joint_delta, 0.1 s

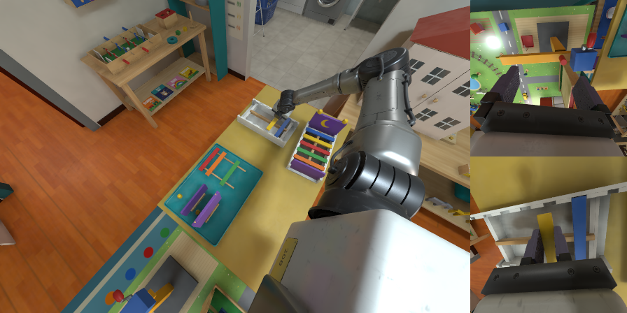R joints 0 89 -47 91 -121 40 119, 309 -684 98, 13 -30 -94, -98 6 -16, 21. L joints 12 78 -10 134 -99 94 29, 349 383 329, 8 -5 -100, -28 -96 2, 94. Torso joints 427. Base. Head -57 64. Camera 194 -52 795, 24 -36 -90, -84 -55 0

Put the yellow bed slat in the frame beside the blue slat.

R495490495468506476481479 B500500500 E501500
